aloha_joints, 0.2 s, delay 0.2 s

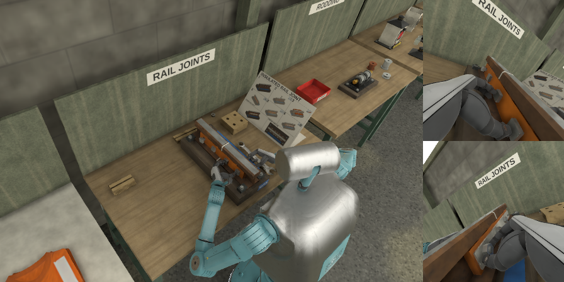R joints 20 65 -37 135 5 -12 119, 435 -109 115, 11 94 -33, 98 -5 17, 13, tips 14 26 124, 15 64 126, 7 43 74. L joints 30 30 -37 127 33 -44 84, 479 -5 113, 3 -94 -34, -100 -4 0, 72, tips 15 -4 125, 24 -90 126, 7 -90 126. Torso joints 210. Base. Camera -114 736 1329, 48 -48 -74, -64 -76 8
[0.526, 0.521, -0.644, 2.213, 0.573, -0.762, 1.458, 0.75, 0.015, -0.004, 0.125, 0.024, -0.090, 0.126, 0.007, -0.090, 0.126, 0.343, 1.142, -0.651, 2.364, 0.079, -0.211, 2.078, 0.13, 0.014, 0.026, 0.124, 0.015, 0.064, 0.126, 0.007, 0.043, 0.074, 0.210, 0.000, 0.000, 0.000]

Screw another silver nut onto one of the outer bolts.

[0.520, 0.508, -0.644, 2.216, 0.554, -0.769, 1.465, 0.75, 0.018, -0.004, 0.124, 0.024, -0.090, 0.126, 0.007, -0.091, 0.126, 0.463, 1.182, -0.749, 2.375, 0.191, -0.256, 2.090, 0.00, 0.017, 0.043, 0.119, 0.018, 0.045, 0.119, 0.007, 0.043, 0.072, 0.210, 0.000, 0.000, 0.000]
